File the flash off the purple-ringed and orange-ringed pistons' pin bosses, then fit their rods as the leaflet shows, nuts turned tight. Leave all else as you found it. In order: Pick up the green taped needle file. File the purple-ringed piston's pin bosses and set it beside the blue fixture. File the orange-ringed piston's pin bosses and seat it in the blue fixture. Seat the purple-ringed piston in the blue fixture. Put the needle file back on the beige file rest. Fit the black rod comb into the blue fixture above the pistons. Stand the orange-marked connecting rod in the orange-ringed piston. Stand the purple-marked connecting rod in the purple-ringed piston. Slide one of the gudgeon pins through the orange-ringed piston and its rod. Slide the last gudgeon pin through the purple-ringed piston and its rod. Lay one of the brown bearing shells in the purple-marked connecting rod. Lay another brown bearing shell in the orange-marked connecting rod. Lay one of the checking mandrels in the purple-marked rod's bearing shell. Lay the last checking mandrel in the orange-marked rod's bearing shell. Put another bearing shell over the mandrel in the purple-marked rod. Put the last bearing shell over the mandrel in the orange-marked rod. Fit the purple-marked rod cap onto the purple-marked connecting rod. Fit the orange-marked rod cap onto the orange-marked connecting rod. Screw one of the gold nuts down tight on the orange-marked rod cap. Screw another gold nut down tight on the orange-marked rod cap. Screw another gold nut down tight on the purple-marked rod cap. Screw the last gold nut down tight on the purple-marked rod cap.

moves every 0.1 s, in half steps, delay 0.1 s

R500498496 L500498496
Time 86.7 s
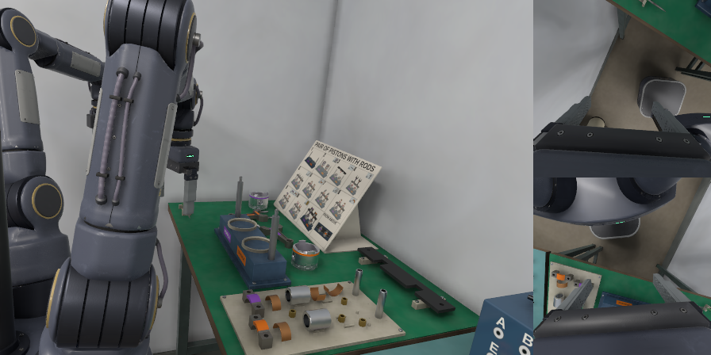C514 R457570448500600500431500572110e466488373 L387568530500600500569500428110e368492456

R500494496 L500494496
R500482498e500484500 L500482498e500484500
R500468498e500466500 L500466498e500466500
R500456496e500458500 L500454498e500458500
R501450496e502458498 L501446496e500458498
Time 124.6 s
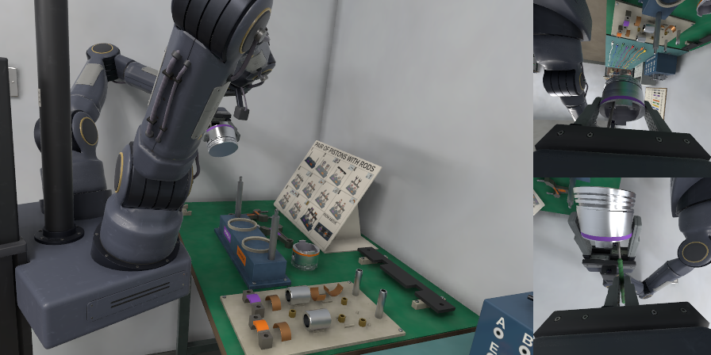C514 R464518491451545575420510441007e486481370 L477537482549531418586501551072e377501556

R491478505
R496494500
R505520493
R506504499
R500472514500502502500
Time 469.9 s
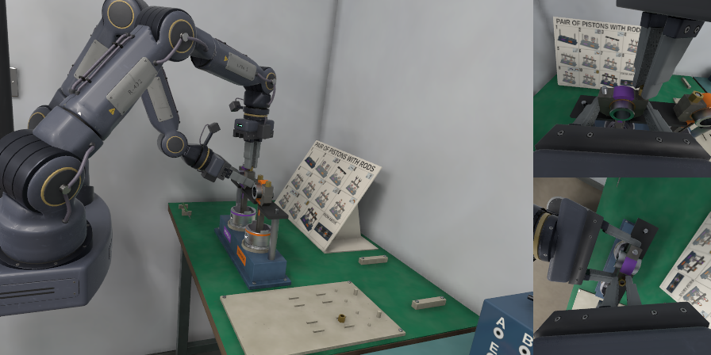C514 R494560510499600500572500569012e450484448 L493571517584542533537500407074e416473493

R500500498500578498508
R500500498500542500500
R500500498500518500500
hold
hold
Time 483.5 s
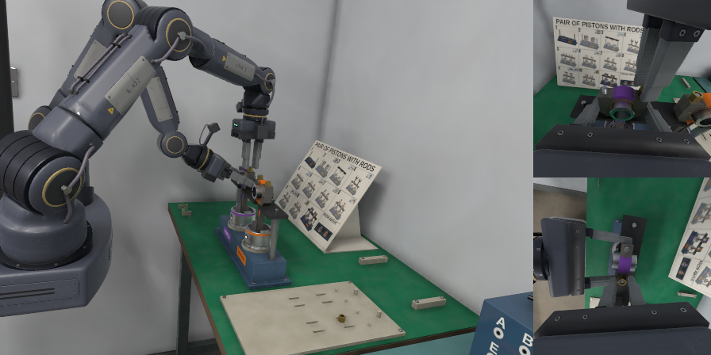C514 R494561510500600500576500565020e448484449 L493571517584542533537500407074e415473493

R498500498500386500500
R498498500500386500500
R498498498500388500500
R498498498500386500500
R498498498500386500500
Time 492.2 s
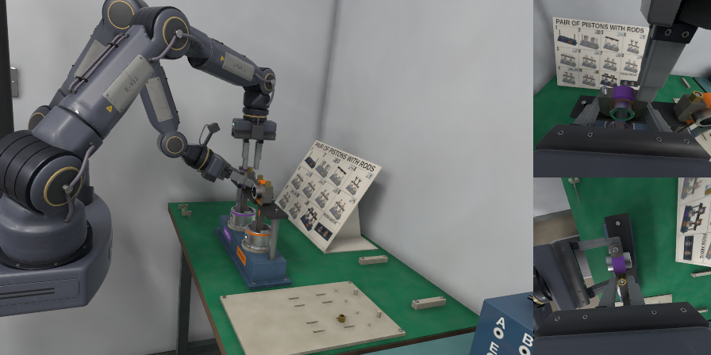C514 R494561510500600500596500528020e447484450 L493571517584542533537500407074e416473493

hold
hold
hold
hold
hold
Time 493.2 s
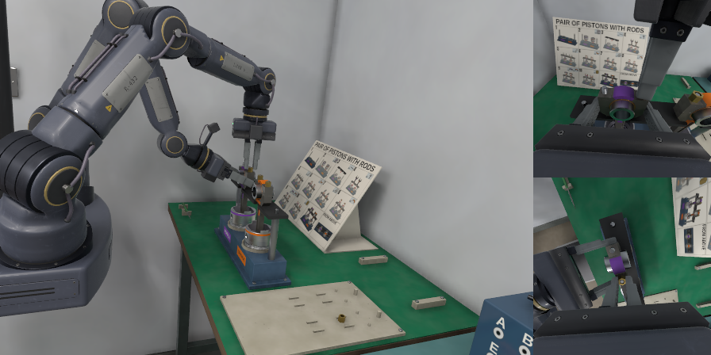C514 R494561510500600500599500516012e446484451 L493571517585542533536500407074e416473493

R500500498500516500500
R500500498500512500500
R500500498500510500500
R500500498500510498500
R500500498500510498500
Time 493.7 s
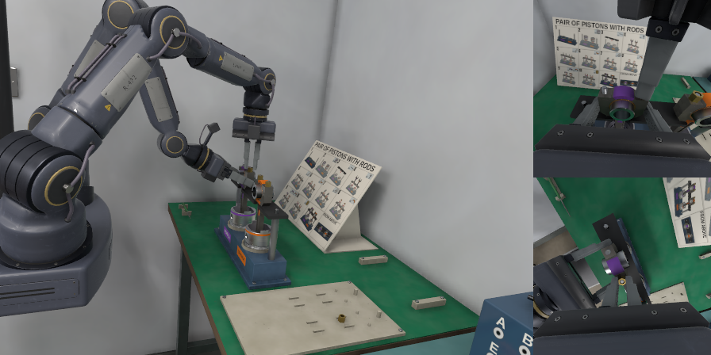C514 R494561510500600500600500503013e445484451 L493571517584542533536500407074e416473494

R498500498500508500500
hold
hold
R500500498500510500500
R500500498500520500500
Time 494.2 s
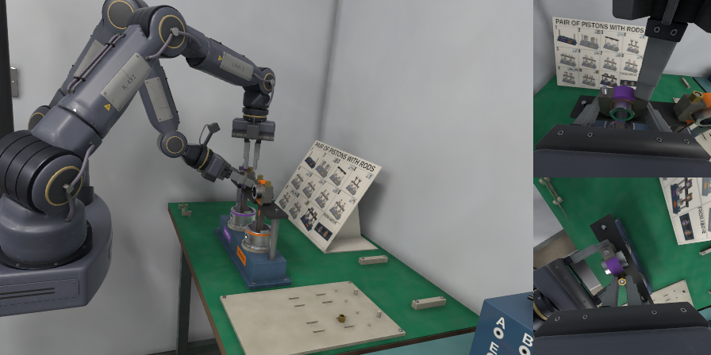C514 R494561510500600500600500498013e445483452 L493571517584542533536500407074e416473494

R500500500500522500500
R498500500500522500500
R500500500500522500500
R500500498500520500500
R500500498500514498500
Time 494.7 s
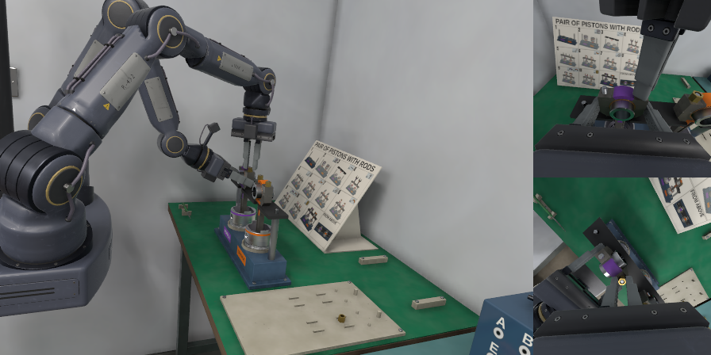C514 R494561510499600500598501478014e444484453 L493571517584542533536500407074e416473494

hold
hold
R500500498500500500500
R498500498500500500510
R498500498500500500508
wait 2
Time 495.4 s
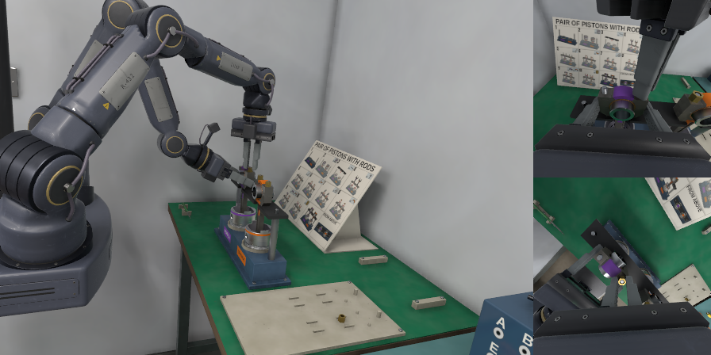C514 R494561510500600500597500474014e443484453 L493571517584542533536500407074e416473494

R501490496500498500504
R508468487500490500500
R518456469500478500500
R537468443500460500500
R553486421500442500500
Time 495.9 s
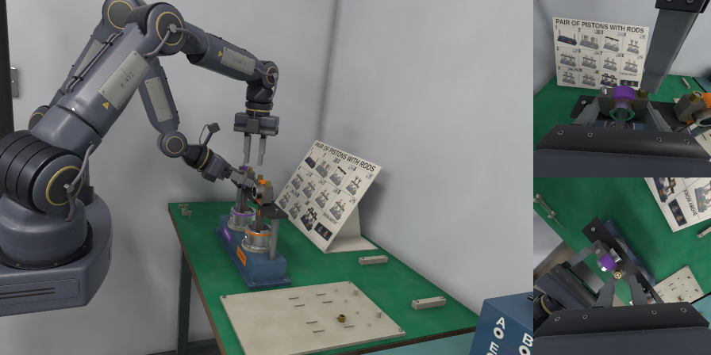C514 R497556507500600500598500482027e444482450 L493571517584542533536500407074e416473493

R561496410500436500500
R559496410500434500500
R561496408500434500500
R561496410500434500500
R559498412500434500500
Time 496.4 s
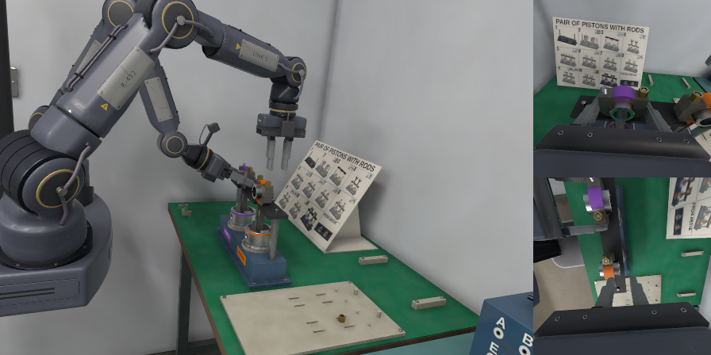C514 R513554484500600500592500540027e454479435 L493571517584542533536500407074e416473493

R561496412500434500500
R559496412500434500500
R557498412500436500500
R559498412500434500500
R558504416500434498500
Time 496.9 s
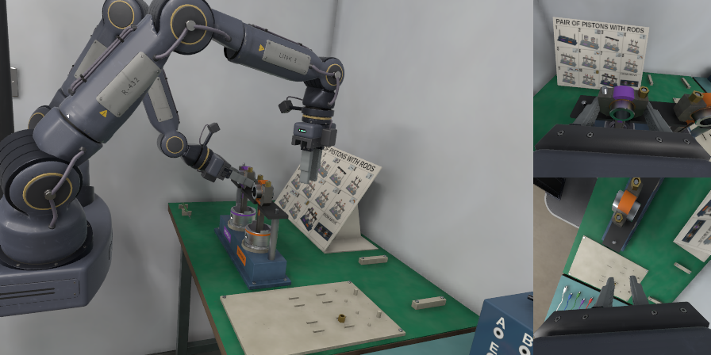C514 R530553460499600500552500586027e463481421 L493571517584542533537500407074e416473494

R551518423498434498500
R542534436498434500500
R534554449500434500500
R527574460500432500500
R519588471500434498500
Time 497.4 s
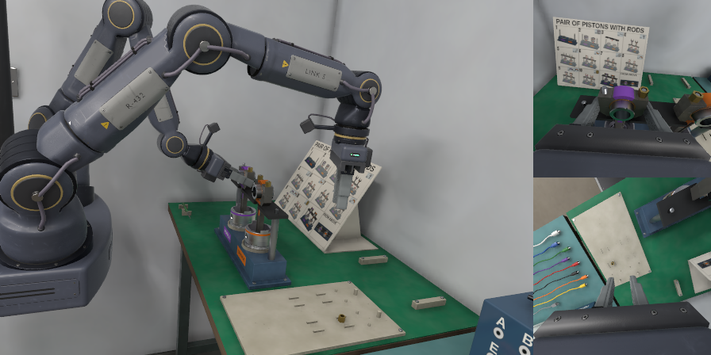C514 R544561440499600500491500600027e472488412 L493571517584542533537500407074e416473493

R513598476500436498500
R511604478500434500500
R512604480500434500500
R512604480500434498500
R510598481500440498500
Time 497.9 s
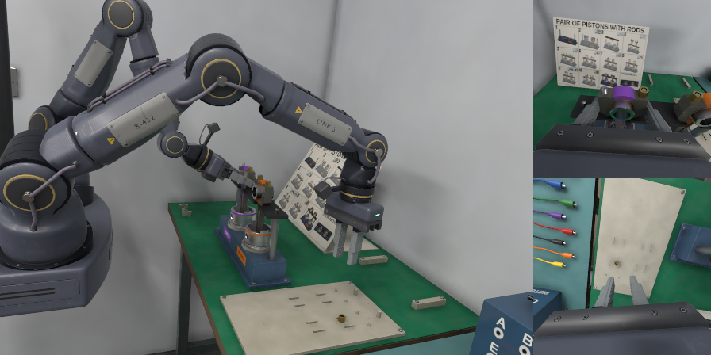C514 R549588433499600500435500576027e482499408 L493571517584542533537500407074e416473493

R508584485500456500500
R505560493500474500500
R500528498
R498504500
hold
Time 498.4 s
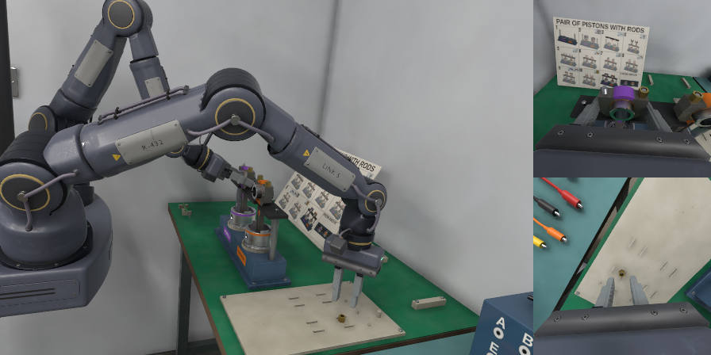C514 R551608430499600500413500549027e488510406 L493571517584542533537500407074e415473493

hold
hold
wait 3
R498514502502502498500
R498528502502506498500
R498532500
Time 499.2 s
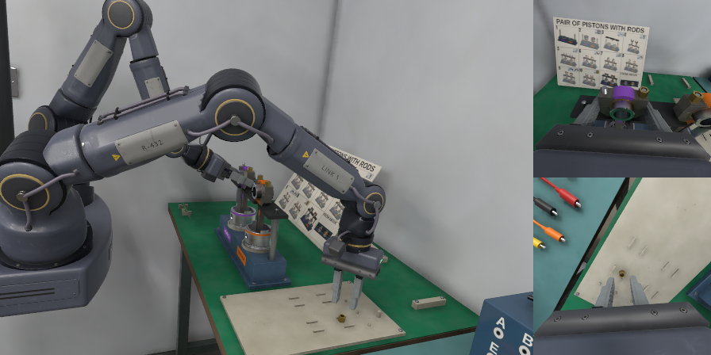C514 R551610431500600500413500550027e488510406 L493571517584542533537500407074e416473493

R498528500
R498520500
R498514500
hold
R498500500
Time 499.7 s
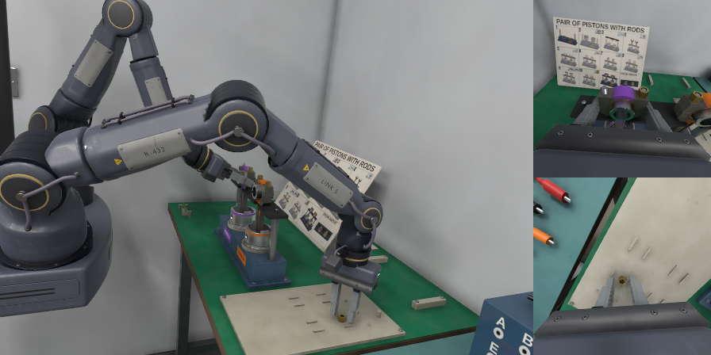C514 R551616430500600500414500551027e489514407 L493571517584542533537500407074e416473493

hold
hold
R498498502500500500473
hold
hold
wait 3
